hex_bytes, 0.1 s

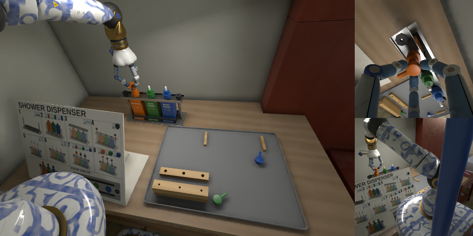R -229 343 617, 0 100 -1, 96 0 27, 25, tips 0 -22 146, 18 10 146, -17 10 145. Base. Camera 538, -6 68 73, 100 9 0

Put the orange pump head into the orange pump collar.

8008007A3800800800C1F8007CA80D83681E80D7BC82A80D800800800
